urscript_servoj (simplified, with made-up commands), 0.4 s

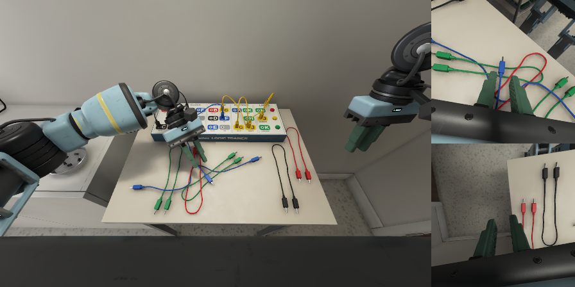R joints 149 62 -117 109 -67 99 -142, 415 -350 958, -29 -3 -96, -9 100 0, 22. L joints 101 28 -80 87 -59 88 -88, 428 51 859, -60 -43 -68, -58 82 -1, 22. Torso joints 372. Base. Head 0 54. Camera 200 0 1264, 59 0 -81, 0 -100 0
right: servoj([2.5962, 1.0834, -2.0443, 1.9089, -1.1764, 1.7193, -2.4698])
right: rq_move(205)
left: servoj([1.7610, 0.4922, -1.3973, 1.5209, -1.0329, 1.5311, -1.5430])
left: rq_move(205)
set_torso([0.372])
set_base([0.000, 0.000, 0.0000])
set_head([0.0006, 0.9415])

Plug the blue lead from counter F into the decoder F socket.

left: servoj([1.7078, 0.5192, -1.3867, 1.5366, -1.0226, 1.4650, -1.5227])
